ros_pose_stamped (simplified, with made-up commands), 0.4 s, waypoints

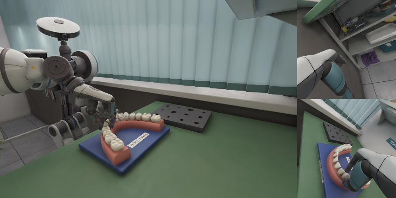R 600 -361 1171, 13 -11 -99, 88 47 6, 8, tips 21 38 152, 23 78 156, 9 55 79. L 353 126 845, 0 0 -100, -100 0 0, 119, tips 21 14 152, 30 -130 154, 6 -130 154. Base. Camera 933 -763 1423, -33 89 -30, 94 34 -4
right_pose: {position: {x: 0.5999, y: -0.3605, z: 1.1711}, orientation: {x: 0.517, y: 0.852, z: -0.013, w: 0.084}}
right_gripper: {position: 0.0079}
right_thumb: {thumb_x: 0.0205, thumb_y: 0.0379, thumb_z: 0.1522}
right_index: {index_x: 0.0234, index_y: 0.0779, index_z: 0.1558}
right_middle: {middle_x: 0.0089, middle_y: 0.0546, middle_z: 0.0790}
left_pose: {position: {x: 0.3531, y: 0.1261, z: 0.8452}, orientation: {x: 0.707, y: -0.707, z: 0.000, w: 0.000}}
left_gripper: {position: 0.1190}
left_thumb: {thumb_x: 0.0214, thumb_y: 0.0135, thumb_z: 0.1519}
left_index: {index_x: 0.0300, index_y: -0.1296, index_z: 0.1536}
left_middle: {middle_x: 0.0058, middle_y: -0.1301, middle_z: 0.1545}
base: {forward: 0.0000, left: 0.0000, turn_left: 0.000}

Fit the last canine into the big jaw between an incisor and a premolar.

right_pose: {position: {x: 0.6006, y: -0.3614, z: 1.2036}, orientation: {x: 0.516, y: 0.852, z: -0.014, w: 0.084}}
right_gripper: {position: 0.0161}
right_thumb: {thumb_x: 0.0205, thumb_y: 0.0308, thumb_z: 0.1532}
right_index: {index_x: 0.0225, index_y: 0.0862, index_z: 0.1550}
right_middle: {middle_x: 0.0089, middle_y: 0.0546, middle_z: 0.0810}
left_pose: {position: {x: 0.3534, y: 0.1260, z: 0.8456}, orientation: {x: 0.707, y: -0.707, z: 0.000, w: 0.000}}
left_index: {index_x: 0.0300, index_y: -0.1295, index_z: 0.1536}
base: {forward: 0.0001, left: 0.0000, turn_left: 0.000}
